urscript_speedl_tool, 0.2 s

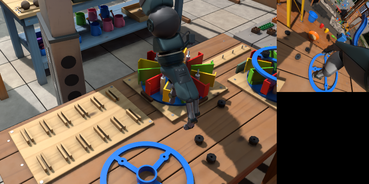R 114 535 568, -5 99 9, 43 10 -90, 76, tips 15 2 124, 21 93 126, 4 94 125. Base. Camera 680, 0 64 77, 100 0 0

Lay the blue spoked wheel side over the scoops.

speedl(in_tool([-0.208, 0.112, -0.005, -0.17, 0.03, 0.30]), a=5)
rq_move(42)
set_thumb([0.000, 0.000, 0.000])
set_index([0.000, 0.000, 0.000])
set_middle([0.000, 0.000, 0.000])
set_base([0.000, 0.000, 0.00])
